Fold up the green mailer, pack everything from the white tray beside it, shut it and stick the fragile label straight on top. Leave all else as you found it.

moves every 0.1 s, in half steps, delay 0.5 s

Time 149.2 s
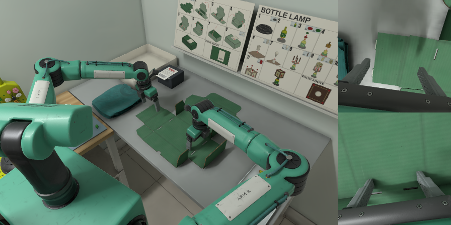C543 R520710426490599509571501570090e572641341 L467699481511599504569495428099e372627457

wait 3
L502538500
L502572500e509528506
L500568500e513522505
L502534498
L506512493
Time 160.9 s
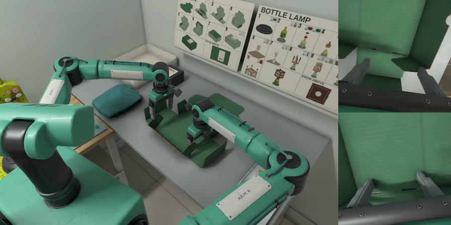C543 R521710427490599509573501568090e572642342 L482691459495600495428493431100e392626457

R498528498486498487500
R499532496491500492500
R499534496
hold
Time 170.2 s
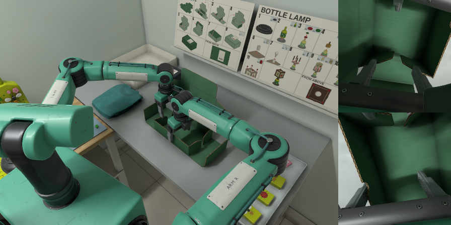C543 R502701433492599512581500559105e562637354 L490693462501600501426501433074e397628457

R546484454498564502500e528480453
R547494451498564502500e529486451
R547500451497562504500e526490452
R549500451497562504500
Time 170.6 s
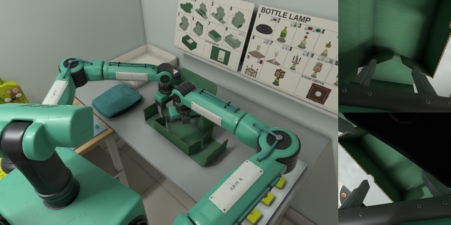C543 R506687429495599513598502518110e564627349 L490693462501600500426501433074e397628457

R551502453497564504500
R552506458498562502500
R549520482498548502500
R544536505498532502500
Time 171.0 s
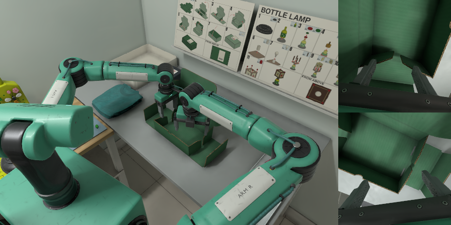C543 R516684419500599513596503471110e570622339 L490693462501600500426501433074e397628457

R532554515498518500500e503522507
R518560514e500522512
R506552511
R501540506
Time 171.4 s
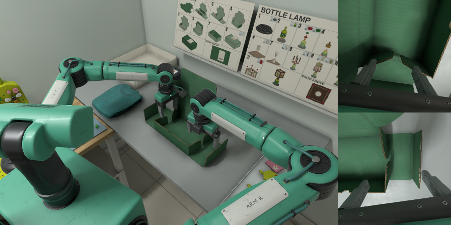C543 R526685409504599511574504433110e575621328 L490693462501600500426501433074e397628457

R499520504
hold
hold
hold
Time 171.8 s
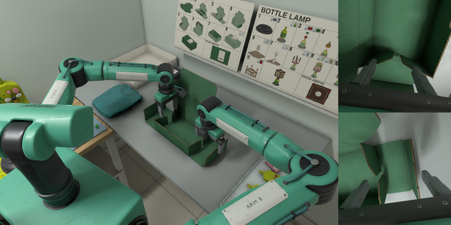C543 R532696412505599509566504425110e577625328 L490693462501600500426501433074e397628457

hold
hold
R498500502
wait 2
R498538510500496500494
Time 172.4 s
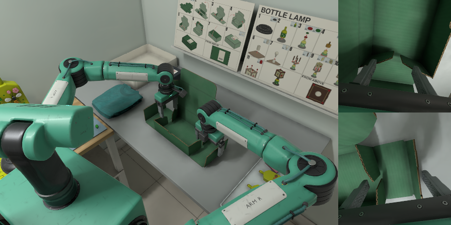C543 R533700412505599510566504425110e577628329 L490693462501600500426501433074e397628457

R499572514500494500500
R497568514
R494534509
R490512508502500500500e496504509
R487508512505500505500e500504502
R489494514516500511500e510504480
R491476514527500516500e521508455
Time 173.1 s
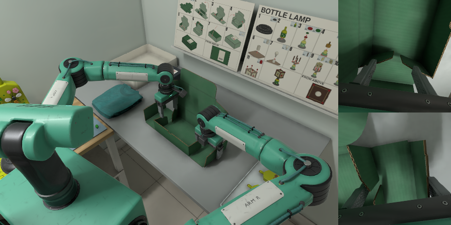C543 R533709414505599510568504427104e577632331 L490693462501600500426501433074e397628457

R493452513540502516500
R490432516550504516500
R481424525552508513500
R471430531550510506500
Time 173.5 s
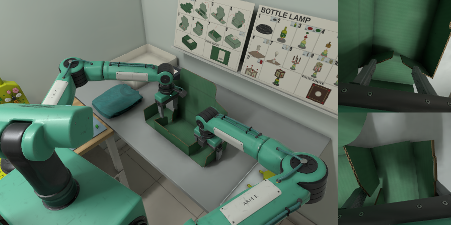C543 R532710414505599510568504427105e576633333 L490693462501600500426501433074e397628457

R462444537541512498500
R457460538530512492496e490492529
R457478540520510490500e482492549
R462492537515510489467e481496551
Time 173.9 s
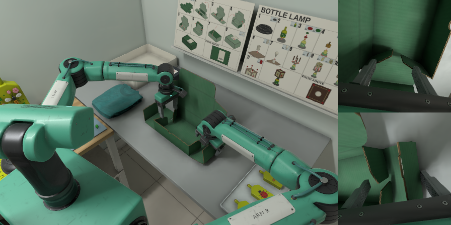C543 R531700417496593537565531430105e581634321 L490693461501600500426501433074e397628457

R485508515
R506518493503502496472 L488542500
R515522487497500495500 L492536498
R508526491490500490494 L492530498500502502497e504504501
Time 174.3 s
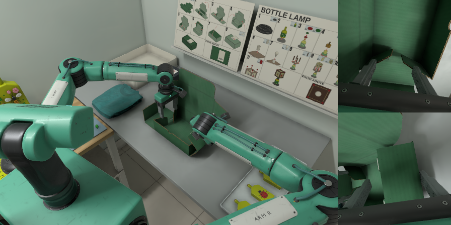C543 R524690424503580560560546435101e581633320 L490693461501600500426501433074e397628457

R505534495483500484500 L490528498e504504501
R503540496478500479489
R503538496474500476500
R503532495473500474483
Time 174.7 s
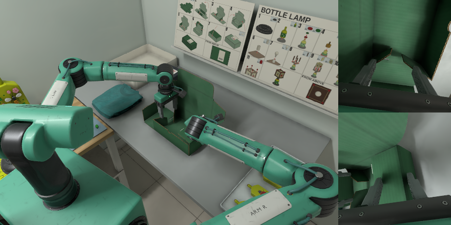C543 R523692425509577563560546435051e579633324 L490693462501600501426501433075e396628457

R508528491473500474500
R508528489474500478500e470484545
R510534490481502484500 L492526498500500502503
R512528492488502489490 L492526498500500502503
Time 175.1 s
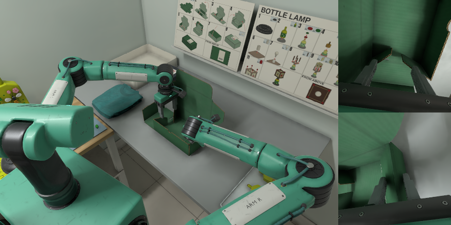C543 R524698424519583553565529430035e577633329 L490693462501600501426501433071e396627457

R509520494
R509518494
R509526494
R507536493
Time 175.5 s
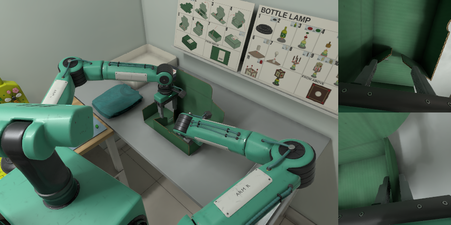C543 R525703423533587538569505427018e571629340 L490693462501600500426501433071e396627457

R507540493
R507540495
R507542495
R509546496
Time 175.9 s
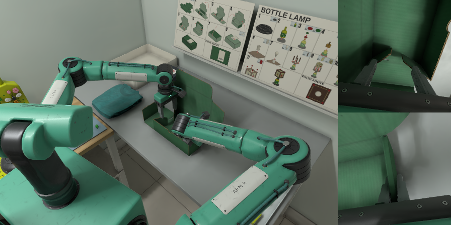C543 R525705423536586536569501427010e569628342 L490693461502600500426501433072e396627457

R509546496 L492528498
R509550496
hold
R511550498503500496500
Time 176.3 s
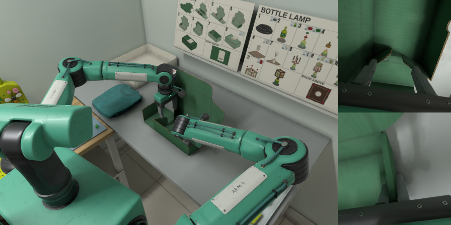C543 R525708422536587534568500427010e569630343 L490693461502600500426501433073e397627457

hold
hold
hold
R513534499e502510500 L489512496
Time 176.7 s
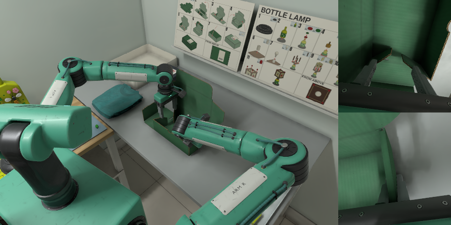C543 R525708422535588533568500427010e569631343 L490693461501600500426501433073e397628457

R513522499e502504498 L485496493500502502537
R513520499e500506502 L483482492500500502500
L481472494500492500500
R512520500 L482464500500468498500
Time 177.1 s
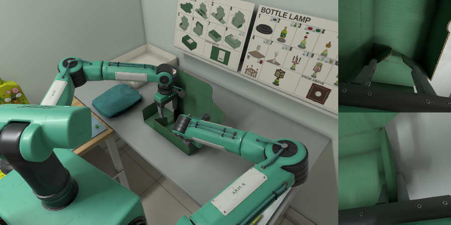C543 R525709422534589532568500427010e569632343 L490693461501600500426501433073e397628457

L476470505499444496500
L473480511499432496500
L470486514497430495500e464488499
L470492518497430495500e462490498
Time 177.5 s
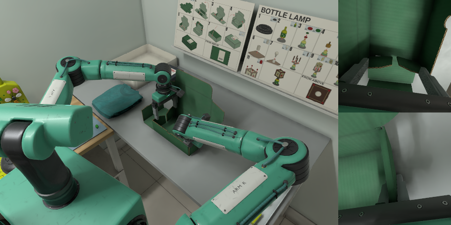C543 R525709422533589532569500428009e569630343 L487691461500600499427500432110e395627457

L471496521497430495500e464494499
L482504527497430495500e476500499
L494512529499430496500e490502500
L507520526499430496500e504504501
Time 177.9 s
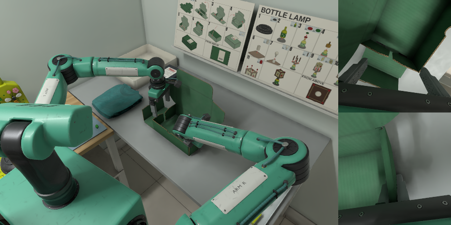C543 R525709422533589532569500427009e569630343 L482685462503600500459501409110e388624457

L514528519497430495500
L516534513497428495500
L512538509499434496500
L509538504499456496500
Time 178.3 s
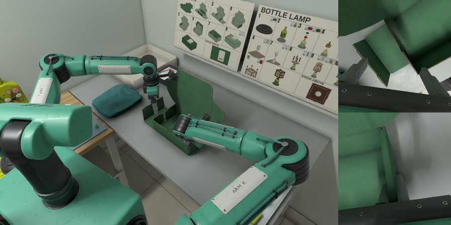C543 R525709422533589532569500427009e570630343 L477685467507600501510500400110e381622457

L508538502498480498500e512510502
L506532501e510508502
L504522501
L502512500
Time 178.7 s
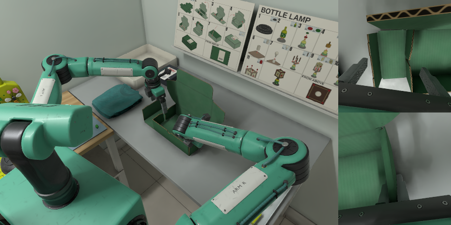C543 R525709422533589532569500427009e570630343 L479691471509599503557497418110e382623457

hold
hold
hold
hold
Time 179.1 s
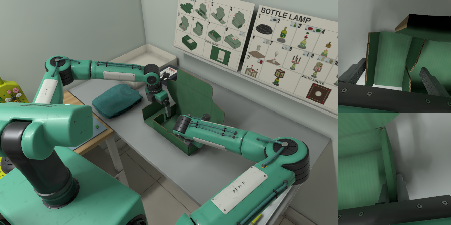C543 R525709422533589532569500427009e569630343 L480698472510599504569496427110e384626458

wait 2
L501498496
hold
L502500498
hold
L502506500500500500494
L500536502
L498568502500498500500
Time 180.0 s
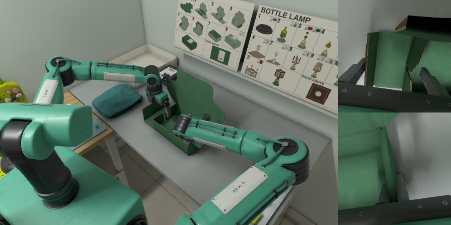C543 R525709422533589532569500427009e569630343 L480699472510599504568496427110e384626458

L498562500
L503534496
L508510491
L511504488496500497500
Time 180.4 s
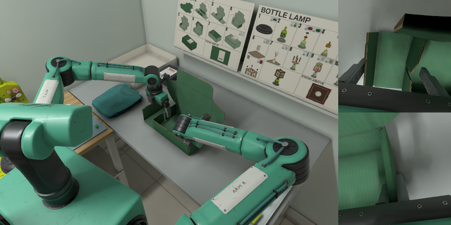C543 R525709422533589532569500427009e569630343 L480700472511599504568496427103e384627458

L513490488491500486500
L512472492485500474500e459508500
L511450496481498461500
L514430491483496454500
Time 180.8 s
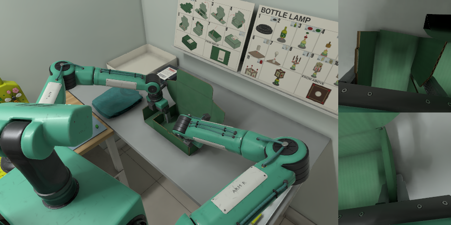C543 R525709422534589532568500427009e569630343 L480710472510599505569497428104e385632459

L520428482487492452500
L526430471493490454500
L535446460500488461500e460504494
L538462457506488469496e478494496
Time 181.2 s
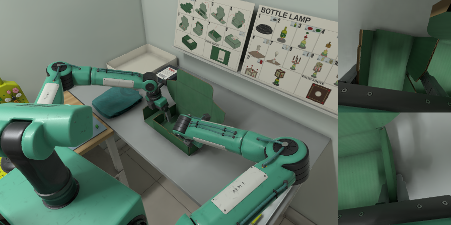C543 R525709422534589532568500427009e569630343 L481707471522598499568484429104e381633459

L540480457509490477500e504488499
L534494462509490486467e514492501
L515508485506494491500
L494516507503498496472
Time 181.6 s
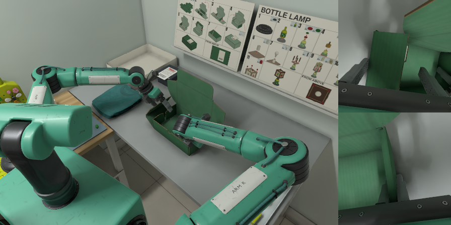C543 R525709422534589532568500427009e570630343 L485692468552585495563458434104e366636457

L487524512505500505500
L493528507510502510494
L495534505517500518500
L498542502520500522489
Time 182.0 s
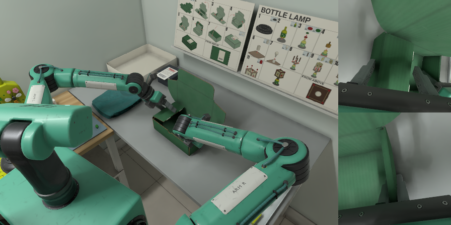C543 R525709422534589532568500427009e570630343 L492689460563577505561454436070e365633457

L498540502523500525500
L497536504525500526490e552482505
L492530511527500526483e544478503
L494528509524500523492e542486503
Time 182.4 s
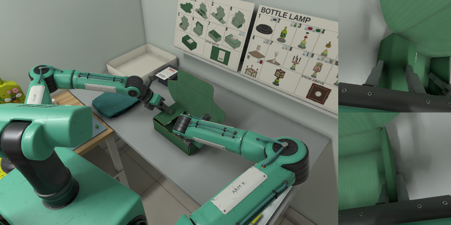C543 R525709422534589531568500427009e569630343 L489693463561579510563460433045e364634457

L494534511517500518500e532498503
L496534511510498512490e524504503
L496522511e514502501
L499518506e508506502
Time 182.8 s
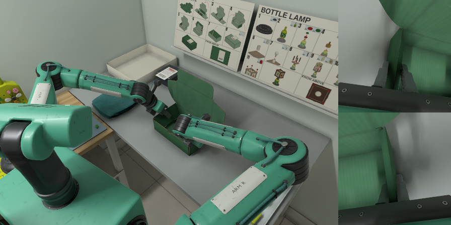C543 R525709422534589531568500427009e569630343 L488700464546585525568484428021e372631458

L499526506
L499534504
L497536504
L497536504
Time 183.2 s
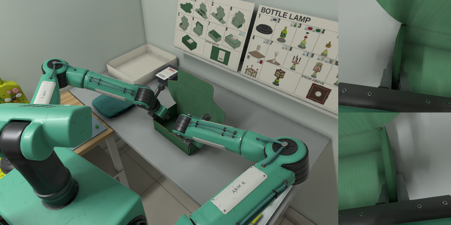C543 R525709422534589531568500427009e569630343 L487704465537586534569499427010e379629458

L497538504
L497542504
L499546504
L499548504
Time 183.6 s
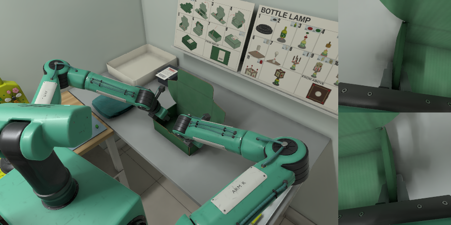C543 R525709422534589531568500427009e569630343 L487706465537586535569500428009e379630458

hold
hold
hold
R507502507507498495525 L505512507505500497524
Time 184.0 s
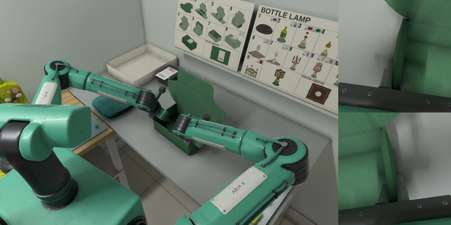C543 R525709422534589531568500427009e569630343 L487708465536587534569500428009e380631459

R506478511 L509482508505502495500e496488497
R506438511 L511452508506502493500
R503400496505498495500e503444478 L504428501
R508392471501492496500e513440458 L497420495
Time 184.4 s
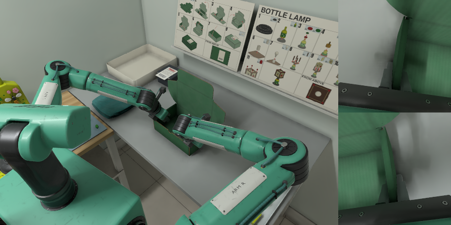C543 R525709422534589531568500427009e569630343 L487708465535588533569500428009e381631459

R519414447496482499534e526454434 L497428495502504498500
R530452423487466501500 L502434498500524500500
R538482406482450500500 L502434500500546500522
R541498398478442499500 L496436507502560500500
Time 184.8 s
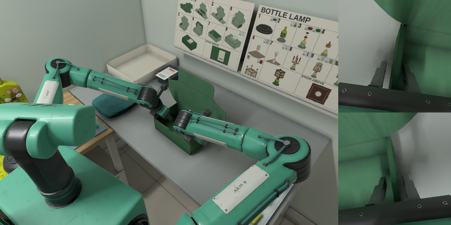C543 R527701424535588533568500427034e569628342 L489703466536587533568500427033e380628458

R540504396477440501500 L489440514502566502500
R540506394475440501500e529518377 L483448525500568502500
R540508394475440501500e521518380 L477456532500568502500
R540508394475440501500 L474460537502568500500
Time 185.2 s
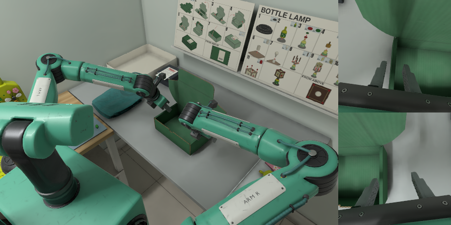C543 R531686412529589534580496441068e574618328 L489688466540587529559500420033e376622456

R543508392475442501500 L471464539502568500500
R543508392476442499500 L471466541502568502500e515514505
R543508392476440499500 L469466541502568502500
R543508390475440501500 L469462541502568500500
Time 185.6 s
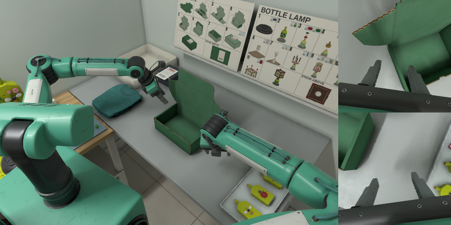C543 R539686390515595529598490482068e583621302 L486676470548587508516500401055e367623456

R542508394475442501500 L467466540500566502500
R535506411480452500500e485518434 L473474533500554502500
R526504436485466501500 L481480523502540500500
R513502466492482500500 L487490512502522500500
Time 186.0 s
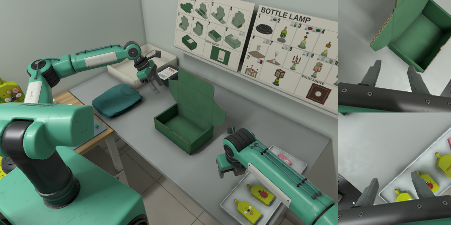C543 R548688368504599516596491526068e585627277 L480668479545588485468501405055e366627456

R505502487
hold
hold
hold
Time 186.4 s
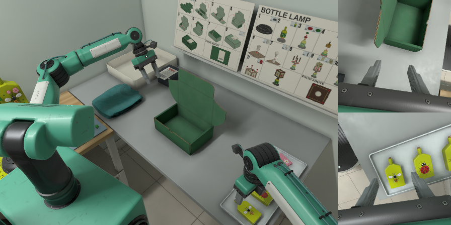C543 R556689348500600503580499560068e582633259 L474662486535588467431500427055e375628458

hold
R498498498 L498498500
L496498499
R500498498
hold
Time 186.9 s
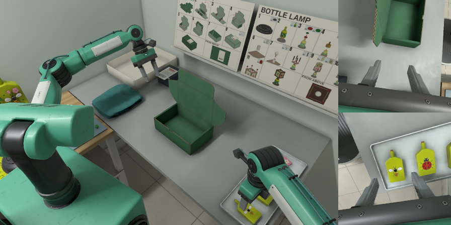C543 R557689345499600500577501564068e581634255 L473661487532588465427500432055e377628458

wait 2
R501530496500498500490
R506562493500496500500
R506576493
R503572496500498500500
R500560498
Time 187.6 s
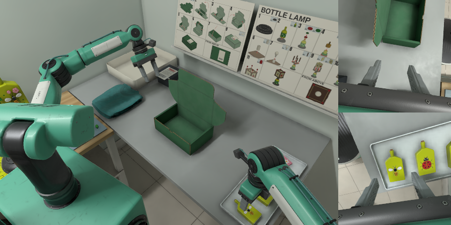C543 R557689345499600500577501564068e581635255 L473661487532588466427500432055e377628458

R500542500
R498522500
R498510498500500498476
hold
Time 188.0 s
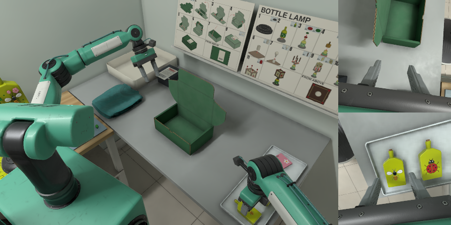C543 R558700344499600500576501566058e581638254 L473661487532588466427500432055e377628458

hold
hold
hold
hold
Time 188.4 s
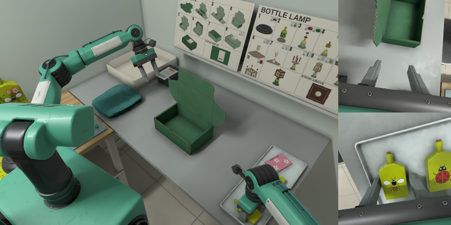C543 R558710344499600500575501566058e581640255 L473661487532588466427500432055e377628458

R494450509
R487404522500504500500e505466526
R466398554500520500500e515446566
R450426586500538500500e520440610
R439452606500548500500e516440638
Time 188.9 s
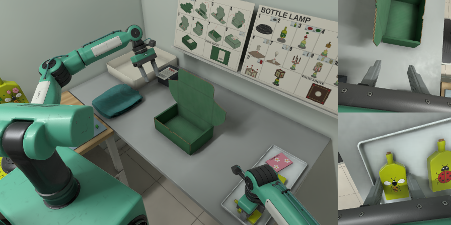C543 R558710344499600500575501566047e581640255 L473661487532588466427500432055e377628458

R436466611500552502500e507448642
R434470611502554502500e496452640
R434470611502556500500e483456640
R434472611502556500500e474460636
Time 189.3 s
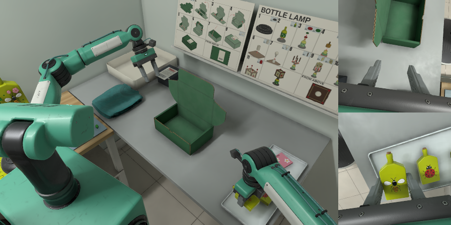C543 R554694352500600500581500558047e583634261 L473661487532588466427500432055e377628458

R434478613502554502500e465466632
R434486613502554502500e454472631
R434492613502554500500e450480624
R434494613502556500500e442486621
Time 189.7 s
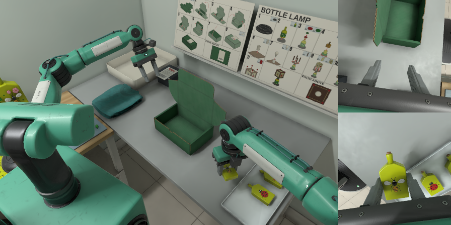C543 R541687376500600499597500524047e584622290 L473661487532588466427500432055e377628458

R434498613502556500500e435492617
R434498613502554500500e428496612
R434498613502554500500e421500606
R436498613502550500500e416508601
